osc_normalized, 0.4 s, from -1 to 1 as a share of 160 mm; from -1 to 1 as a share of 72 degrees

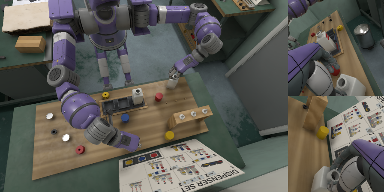R 692 -7 98, 0 1 -100, 50 86 0, 23, tips 15 26 124, 24 63 126, 6 64 126, -10 40 66. L 412 316 144, 0 0 -100, -17 98 0, 52, tips 15 -13 124, 24 -80 126, 6 -80 126, -10 -41 66. Base. Camera 771 -14 766, -39 17 -90, 26 96 7

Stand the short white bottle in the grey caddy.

[-0.051, -0.017, 0.151, 0.000, -0.003, -0.101, 0.91, 0.008, 0.089, -0.029, -0.007, -0.026, -0.018, 0.000, -0.059, -0.022, 0.000, -0.003, -0.014, 0.000, 0.000, 0.000, 0.000, 0.000, 0.000, -0.09, 0.000, 0.000, 0.000, 0.000, 0.000, 0.000, 0.000, 0.000, 0.000, 0.000, 0.000, 0.000, 0.000, 0.000, 0.000]
